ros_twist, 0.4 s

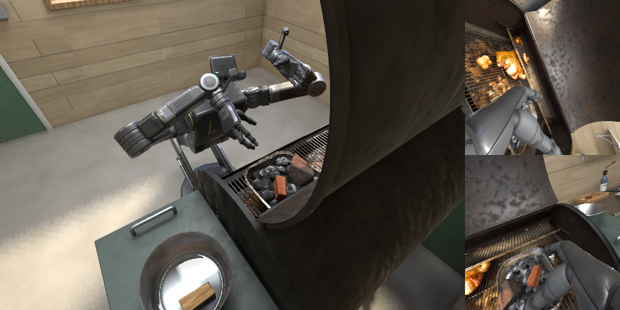R 470 -66 1122, 48 61 -63, 79 -61 0, 96, tips 15 -13 123, 24 106 124, 6 106 125, -10 40 66, -22 39 60. L 349 190 1229, 63 -77 12, -76 -57 32, 96, tips 15 12 123, 21 -106 124, 4 -106 125, -13 -107 122, -28 -104 102. Camera 933 -455 1620, -59 39 -71, 55 84 0

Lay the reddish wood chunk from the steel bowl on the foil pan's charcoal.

right_twist: {linear: {x: -0.001, y: 0.001, z: 0.002}, angular: {x: 0.02, y: 0.00, z: 0.00}}
right_gripper: {position: 0.096}
right_thumb: {thumb_x: 0.000, thumb_y: 0.000, thumb_z: 0.000}
right_index: {index_x: 0.000, index_y: 0.000, index_z: 0.000}
right_middle: {middle_x: 0.000, middle_y: 0.000, middle_z: 0.000}
right_ring: {ring_x: 0.000, ring_y: 0.000, ring_z: 0.000}
right_little: {little_x: 0.000, little_y: 0.000, little_z: 0.000}
left_twist: {linear: {x: 0.001, y: 0.001, z: 0.000}, angular: {x: 0.00, y: 0.00, z: 0.00}}
left_gripper: {position: 0.096}
left_thumb: {thumb_x: 0.000, thumb_y: 0.000, thumb_z: 0.000}
left_index: {index_x: 0.000, index_y: 0.000, index_z: 0.000}
left_middle: {middle_x: 0.000, middle_y: 0.000, middle_z: 0.000}
left_ring: {ring_x: 0.000, ring_y: 0.000, ring_z: 0.000}
left_little: {little_x: 0.000, little_y: 0.000, little_z: 0.000}
